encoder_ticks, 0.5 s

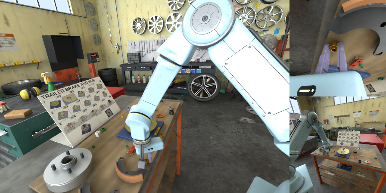R joints -11 35 15 118 -27 34 55, 474 166 28, 0 0 -100, 42 91 0, 18. Torso joints 503. Base. Camera 137 382 451, 76 -55 -36, -61 -79 -8
1927,2447,2217,3389,1744,2431,2677,18,503,0,0,2048

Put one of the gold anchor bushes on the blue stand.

1991,2421,2213,3316,1768,2540,2626,8,503,0,0,2048
